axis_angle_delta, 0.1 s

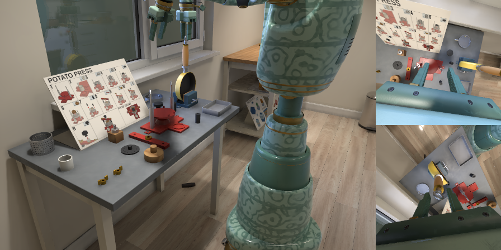R 549 -31 1115, 0 1 -100, -91 41 0, 40. L 535 221 1146, 34 -1 -94, -5 -100 0, 46. Base. Camera -235 1191 1312, 48 -77 -42, -84 -54 1

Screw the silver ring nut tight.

right position: 0.0 -0.1 0.0; rotation: 0.00 0.00 1.00 27.5
left position: 0.0 0.0 0.0
base: 0.0 0.0 0.0
